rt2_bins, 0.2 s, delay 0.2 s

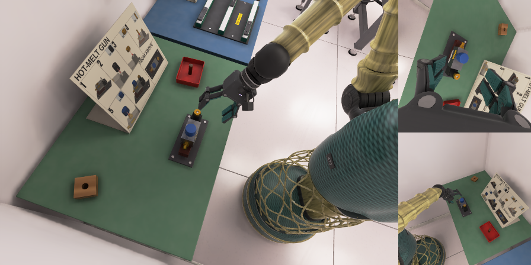R 687 -105 236, 49 10 -86, 86 -18 47, 84. Camera 808 286 825, -11 -46 -88, -99 1 12

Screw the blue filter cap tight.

0 128 129 129 128 128 128 63
